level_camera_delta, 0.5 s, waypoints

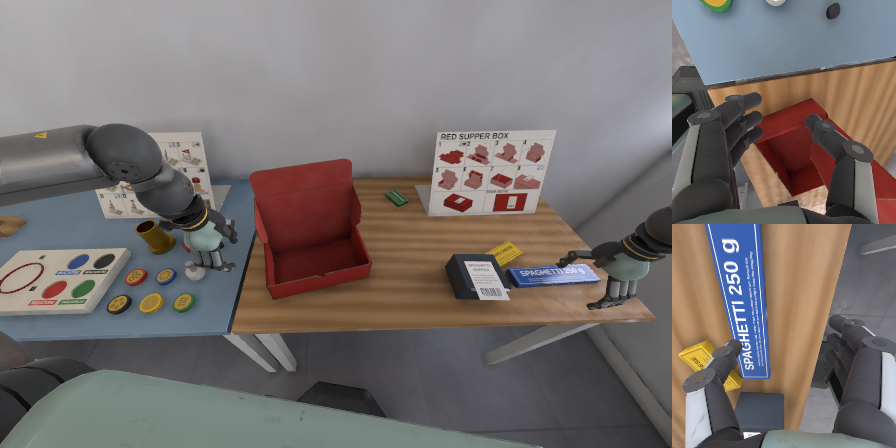R 660 558 286, 0 100 0, 16 0 -99, 100, tips 0 -60 146, 23 58 147, 0 58 147, -23 58 147. L -275 470 328, 2 98 18, 15 -18 97, 50, tips 0 34 145, 23 -34 147, 0 -33 147, -23 -33 147. Base. Camera 632, 0 75 67, 100 0 0

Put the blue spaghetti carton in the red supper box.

R507506550500509499491t500505500i500497500m500497500r500495500 L500500500500500500501t500500500i500500500m500500500r500500500 B500500500
